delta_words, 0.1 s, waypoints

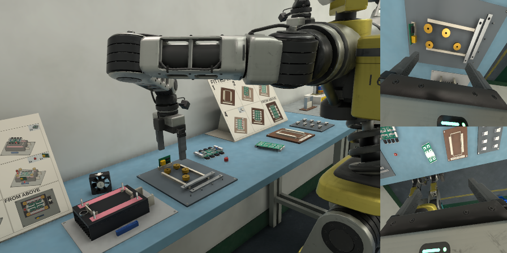R 393 66 1056, 0 100 0, 75 0 66, 110. L -83 322 833, -1 100 -1, 61 0 -79, 110. Base. Camera 428, -2 28 96, 100 7 0

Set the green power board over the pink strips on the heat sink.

R right 0 tipaway 0 L right 31 away 52 ccw 3 B500500500
